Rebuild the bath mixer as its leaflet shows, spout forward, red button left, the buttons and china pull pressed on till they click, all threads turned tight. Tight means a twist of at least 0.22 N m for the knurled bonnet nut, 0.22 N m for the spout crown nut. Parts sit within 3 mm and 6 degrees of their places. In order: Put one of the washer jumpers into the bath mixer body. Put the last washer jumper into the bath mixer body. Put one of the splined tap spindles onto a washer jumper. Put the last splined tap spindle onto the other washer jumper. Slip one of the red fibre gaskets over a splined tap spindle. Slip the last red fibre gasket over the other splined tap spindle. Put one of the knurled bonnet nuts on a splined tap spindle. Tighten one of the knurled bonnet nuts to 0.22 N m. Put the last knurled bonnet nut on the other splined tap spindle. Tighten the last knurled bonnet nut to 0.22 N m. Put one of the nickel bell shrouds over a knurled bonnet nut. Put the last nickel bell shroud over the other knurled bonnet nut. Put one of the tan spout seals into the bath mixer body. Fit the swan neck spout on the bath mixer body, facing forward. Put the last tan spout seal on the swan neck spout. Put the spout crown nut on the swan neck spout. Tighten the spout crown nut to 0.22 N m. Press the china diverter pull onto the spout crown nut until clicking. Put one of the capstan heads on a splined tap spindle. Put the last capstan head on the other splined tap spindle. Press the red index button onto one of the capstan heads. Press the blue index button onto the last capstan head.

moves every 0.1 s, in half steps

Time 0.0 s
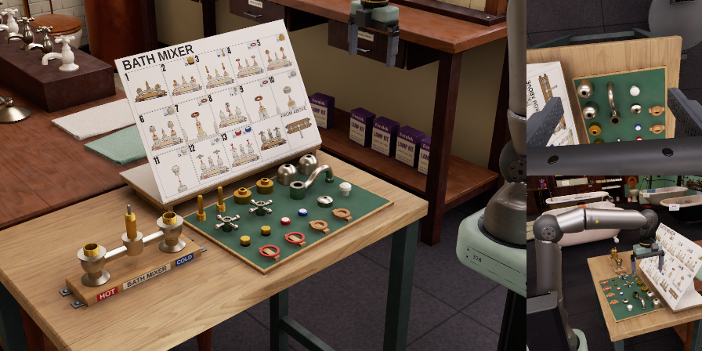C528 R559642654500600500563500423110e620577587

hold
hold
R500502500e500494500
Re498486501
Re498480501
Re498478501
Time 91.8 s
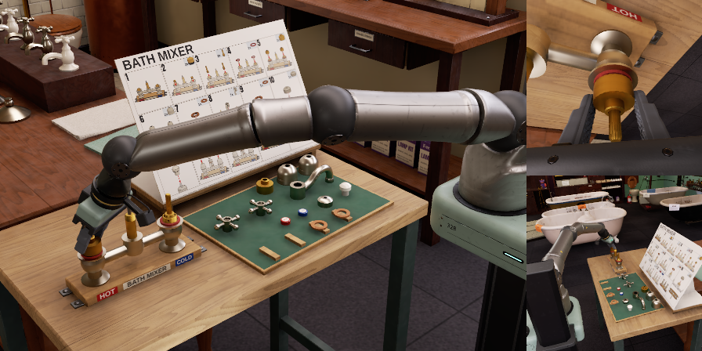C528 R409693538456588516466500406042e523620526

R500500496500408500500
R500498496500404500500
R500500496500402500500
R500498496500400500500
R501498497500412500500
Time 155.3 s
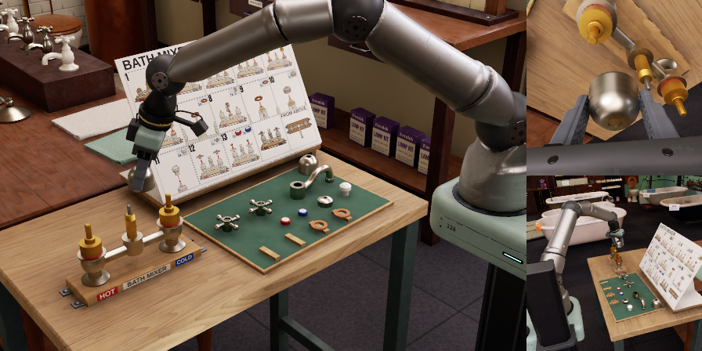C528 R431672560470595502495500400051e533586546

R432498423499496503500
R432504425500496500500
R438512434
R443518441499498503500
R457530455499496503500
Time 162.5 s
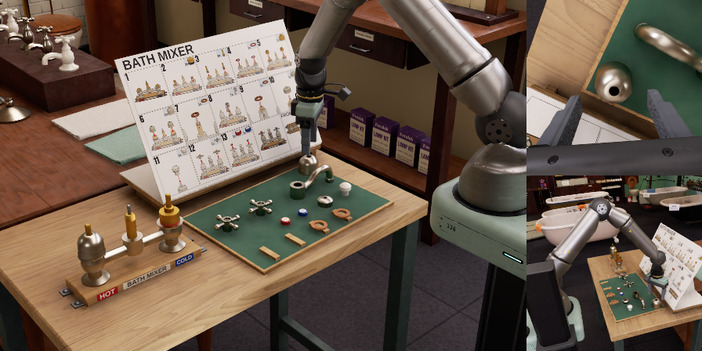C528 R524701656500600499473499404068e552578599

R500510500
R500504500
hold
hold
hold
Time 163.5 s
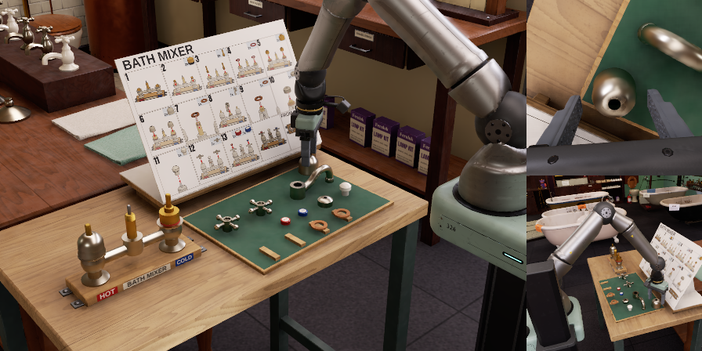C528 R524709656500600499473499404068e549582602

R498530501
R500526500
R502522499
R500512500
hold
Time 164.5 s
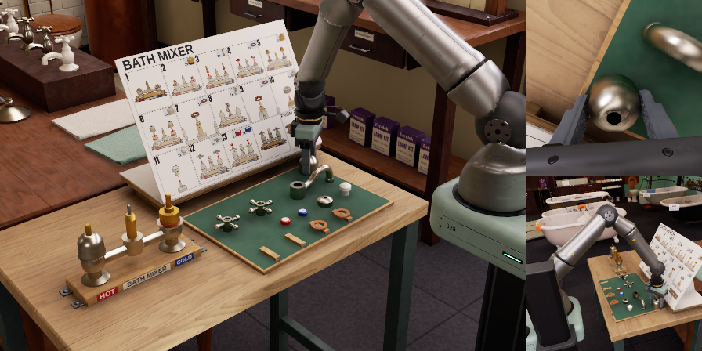C528 R523714656500600500473500404052e547586604

R500500500500500500490
R500500500500500500490
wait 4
R497482497
R491462488
R472454466
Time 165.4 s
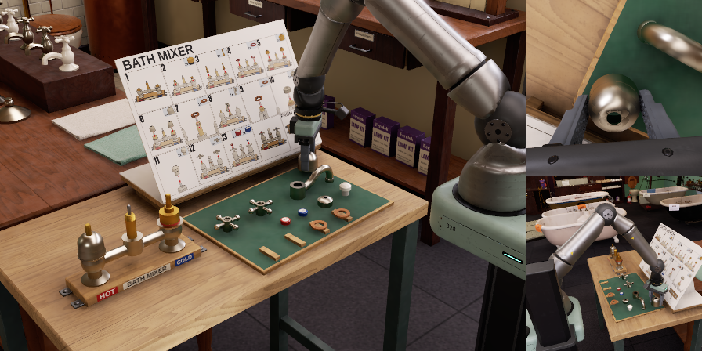C528 R523710655500600500473500404052e548583602

R453458445
R442462433
R440466427
R439470425
R437470426e485490439
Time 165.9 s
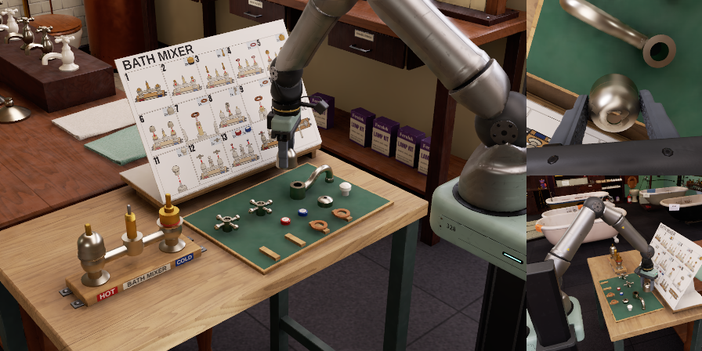C528 R507700637500600500473500404052e545577586

R438468428e488492440
R437470426
R437470426
R437468426
R437468426
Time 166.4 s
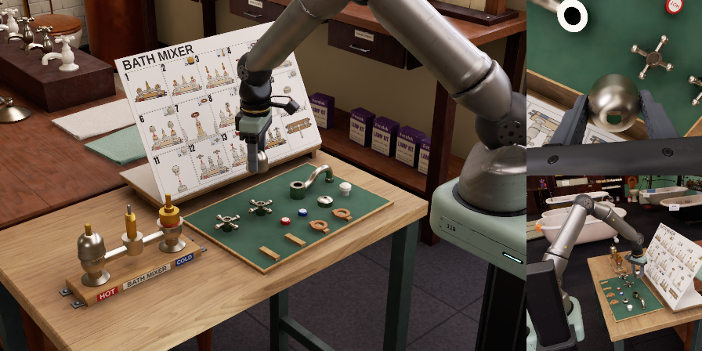C528 R489691616500600500473500404052e542575571

R438470428
R438470428
R438470428
R439470425
R437470426
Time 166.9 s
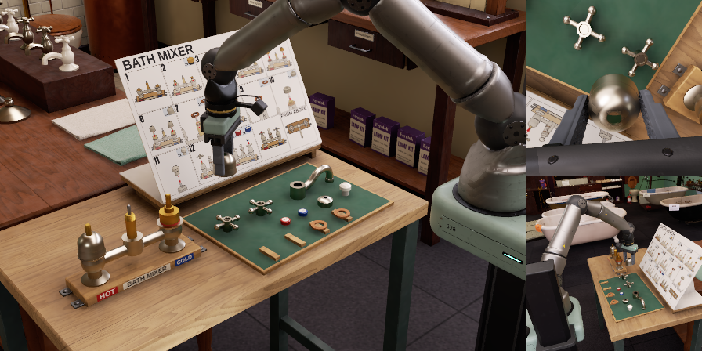C528 R472683596501600500473500404052e540577560

R437470426
R438470428
R437472426
R437476426
R440494429
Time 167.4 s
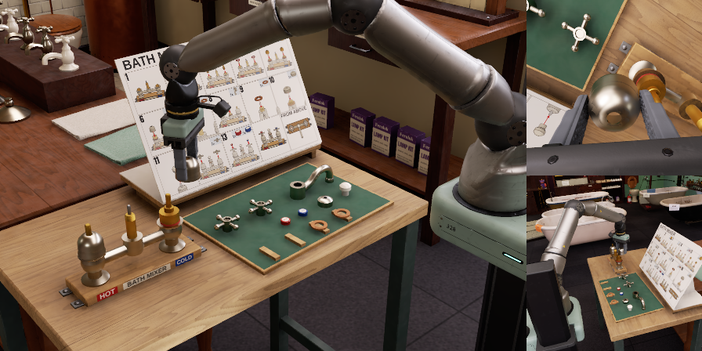C528 R454675575501600500473500404052e534584551

R447514435
R465538460
R487552484
R499544498
R500526500
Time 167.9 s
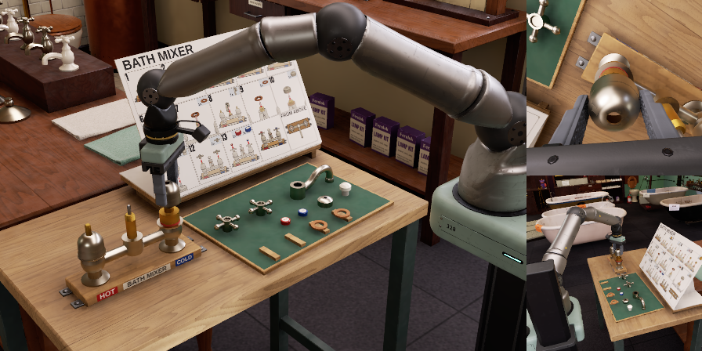C528 R446684566501600500473500404052e528594548

R500514500
R501510502
hold
R500500500
hold
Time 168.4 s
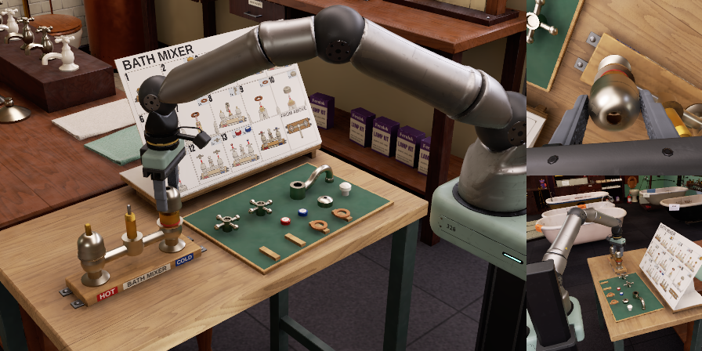C528 R446687566500600500473500404052e528595548

hold
hold
R500504500
R500508500
R498510501
R498510501
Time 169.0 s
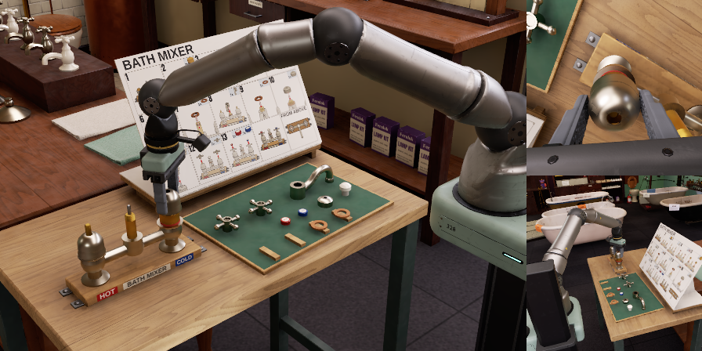C528 R446689566500600500473500404052e527595548

R500510500
R500510500
R500512500
R500512500e497506493
R500510500
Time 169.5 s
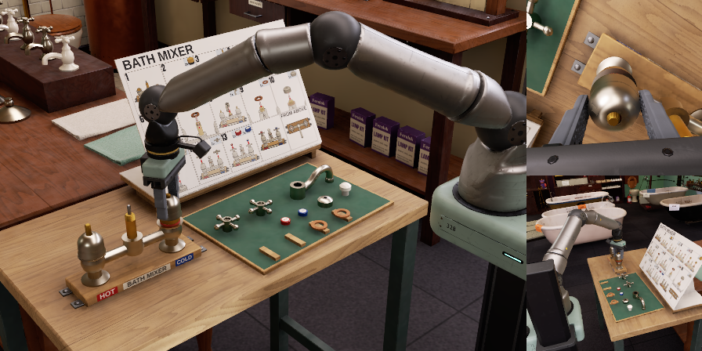C528 R446692566500600500473500404052e526597548

R500510500
R500510500
R502510499
R499510498
R499510498
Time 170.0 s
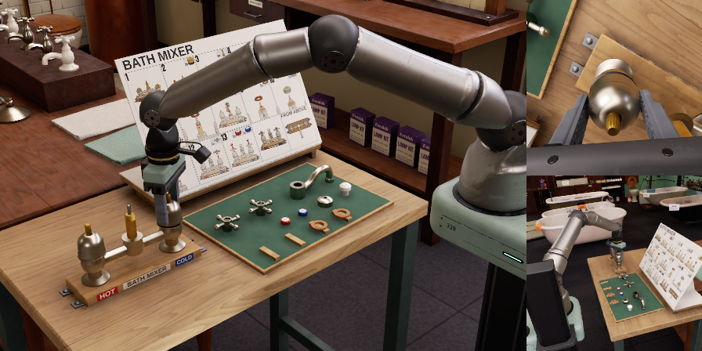C528 R446695566500600500473500404052e526599547

R500508500
hold
hold
R500502500501500502510
hold
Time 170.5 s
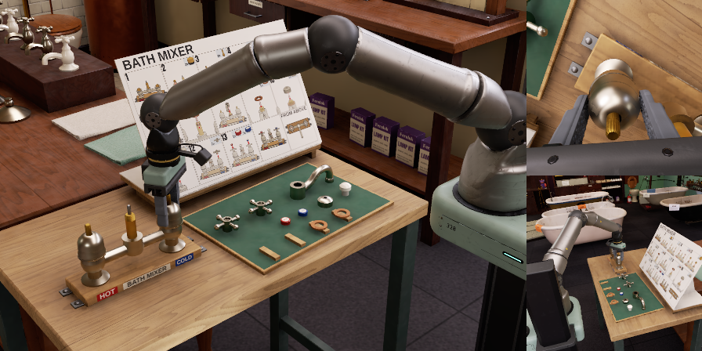C528 R446696566499600500473500404062e526599547

hold
hold
R500498500
R500482500
R500460500
R500432500
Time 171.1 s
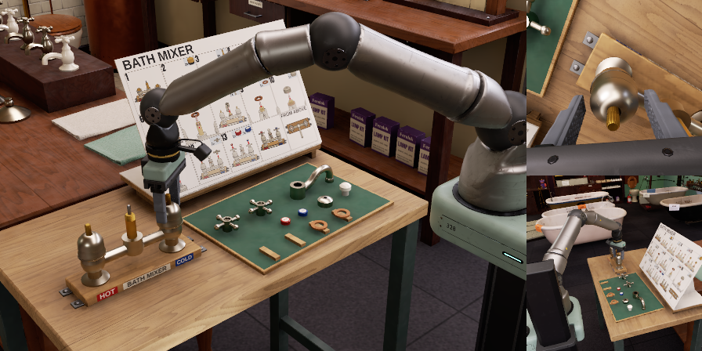C528 R446692566500600500473500404062e527597547

R505414502500500500491
R534436510
R567474517499502498500
R586506522499504498500
R593526524500504500500
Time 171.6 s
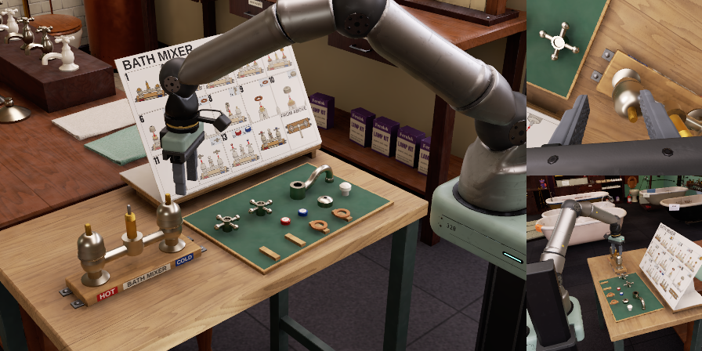C528 R458680569500600500471500404053e537581547

R595534523
R593534524500502500500
R594534526499504498500
R596534525501504497500
R596534525
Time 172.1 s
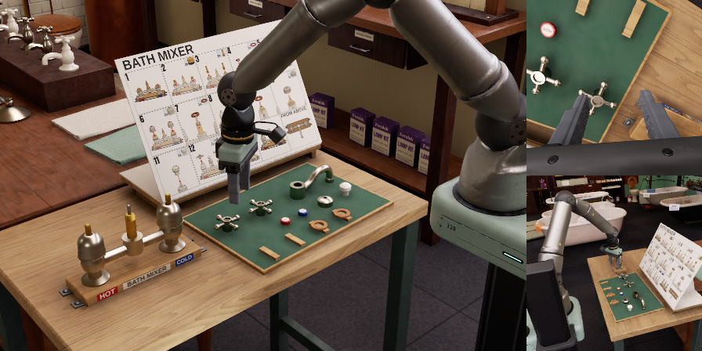C528 R485690576500600500469500405053e547570550

R593534524500502500500
R594534526500504500500
R595534523499504498500
R595536523
R591536525500502500500
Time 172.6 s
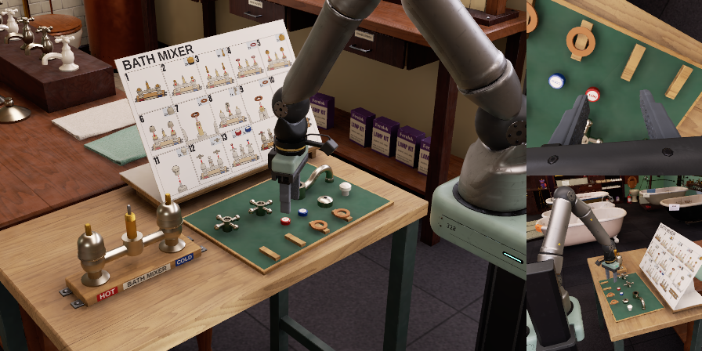C528 R512699582500600500466500406053e553565557

R579534521500504500500
R561534515
R535530508
R512524504
R501516502
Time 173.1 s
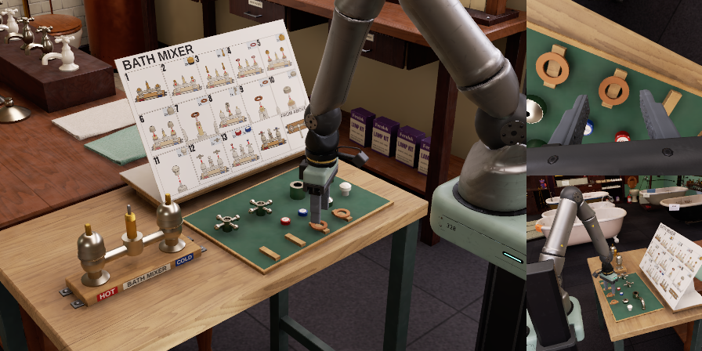C528 R525708586500600500465500406053e552566565

R498510501
hold
hold
hold
R500512500
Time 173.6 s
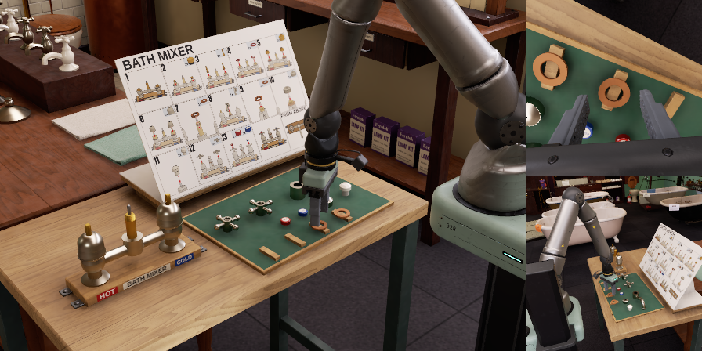C528 R525710586500600500465500406053e551566566

R500522500
R500524500
R500520500
R500512500
hold
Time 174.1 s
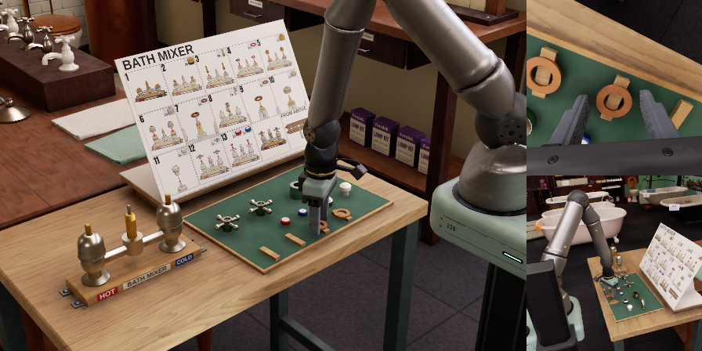C528 R525715586500600500465500406053e547570569

hold
R500500500500500500460
R500500500500500500460
R500500500500500500460
R500500500500500500490
R500500500500500500490
R500500500500500500490
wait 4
R495480498
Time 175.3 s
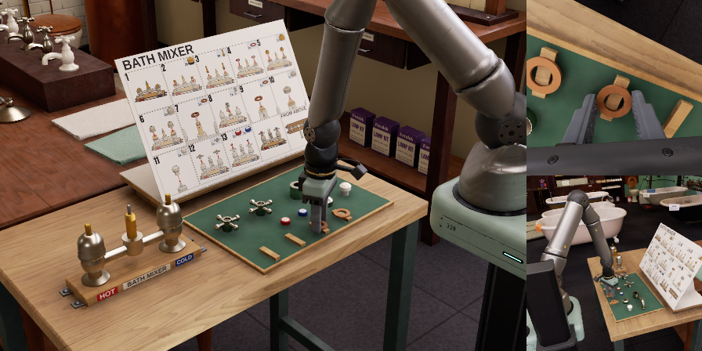C528 R525715586500600500465500406036e547570569

R487462494e521480460
R460454485e518482442
R433452477e509492441
R416456470e500500444
R412462467e493508453
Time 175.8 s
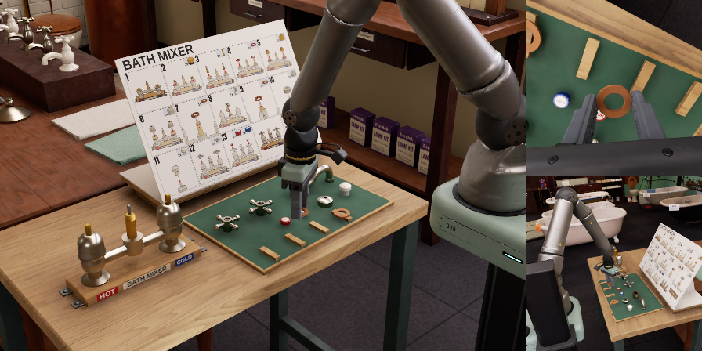C528 R512703581500600500465500406036e551567555

R410464466e489512461
R408462467
R410464468
R410464468
R410464468
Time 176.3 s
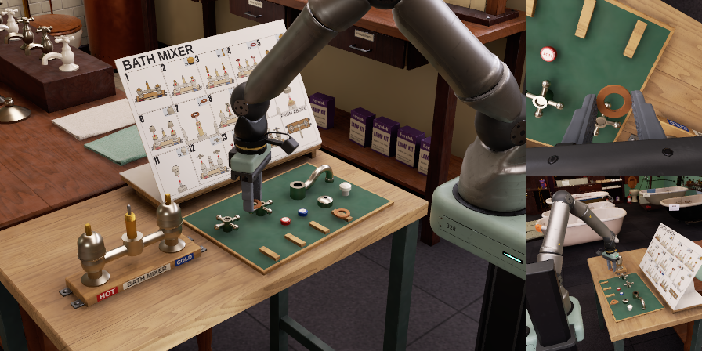C528 R486692572500600500465500406036e546571546

R410464468
R410464466
R410464466
R409464469
R409466469
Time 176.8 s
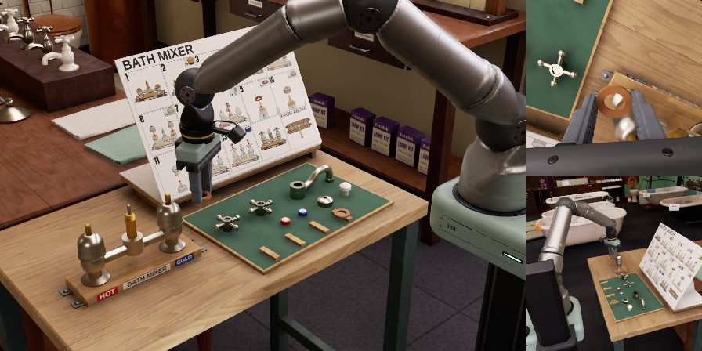C528 R461682563500600500465500406036e538581542

R407472465
R407480465
R410486468
R414490471
R428504474
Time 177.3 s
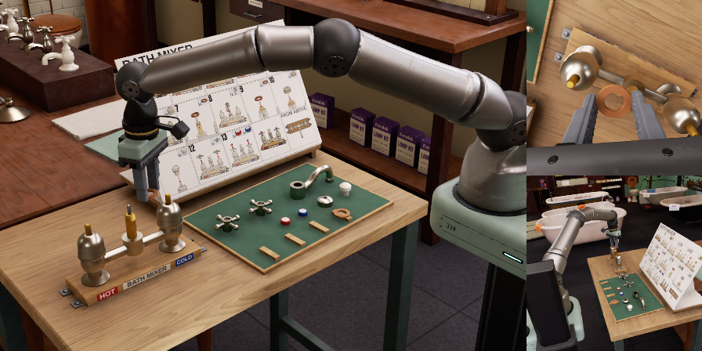C528 R436676554501600500465500406036e524602545

R447524480
R470530488
R488526496
R497516499
R500510500
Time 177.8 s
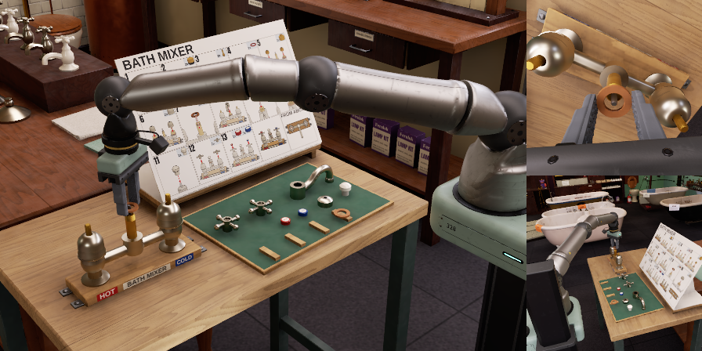C528 R428682552500600500465500406036e519617548

R500506500
hold
hold
R500502500
R500506500
R500510500
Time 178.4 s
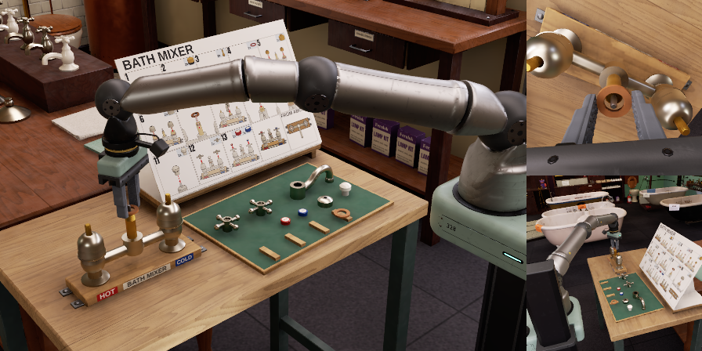C528 R428683552500600500465500406036e519617548

R500512500
R500512500
R500512500
R501510502
R500510500
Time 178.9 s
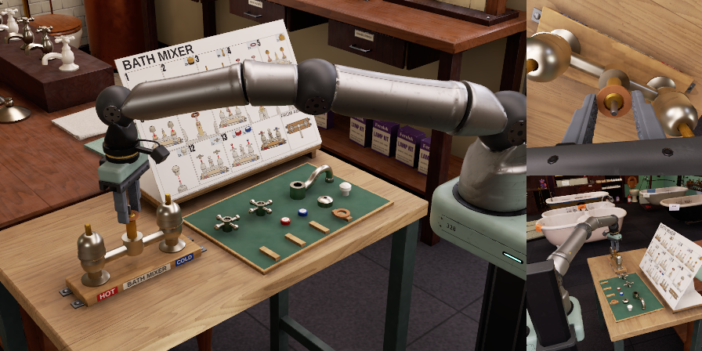C528 R428687552500600500465500406036e518618548

R500510500
R500512500
R500512500
R500512500
R500510500
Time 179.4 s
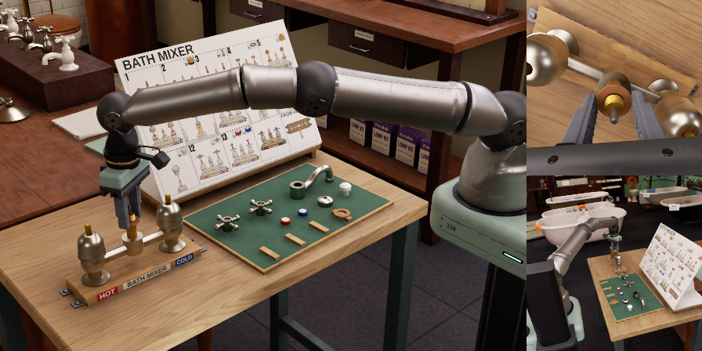C528 R428690552500600500465500406036e518619548

R500510500
R500510500
R500512500
R500512500
R500510500
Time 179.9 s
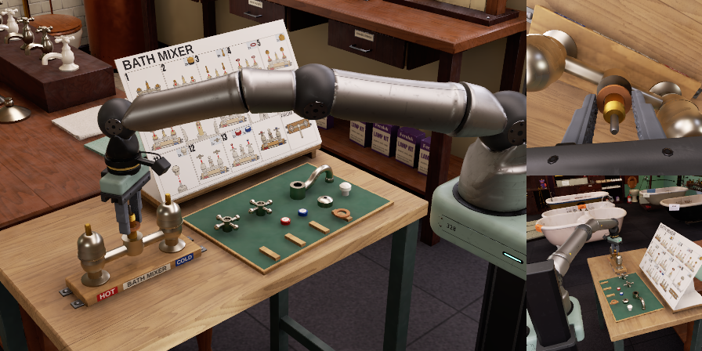C528 R428693552500600500465500406036e518621548

R500510500
R500512500
R500512500
R500510500
R500510500
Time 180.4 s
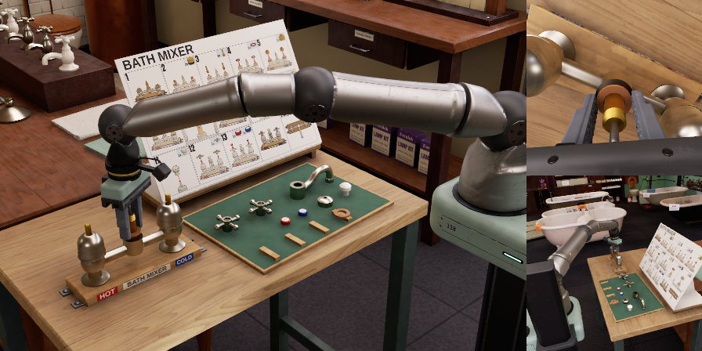C528 R428696552500600500465500406036e518622548

R500512500
hold
hold
hold
R500500500500500500511
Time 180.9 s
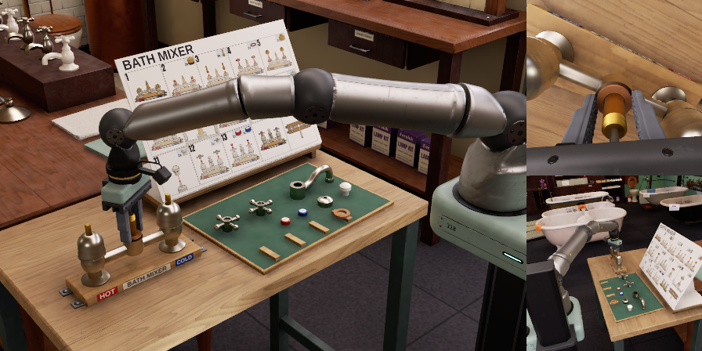C528 R428697552500600500465500406036e517623548

hold
hold
hold
R500492500
R500476500
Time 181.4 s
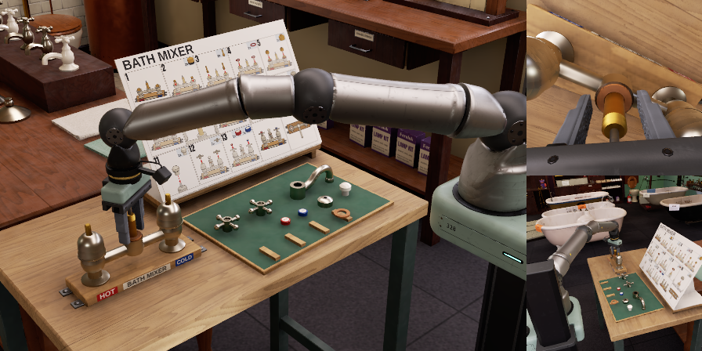C528 R428697552500600500465500406047e517622548

R500452500
R500426500
R507416508500498500506
R529430525500494500500
R551454543500490500500
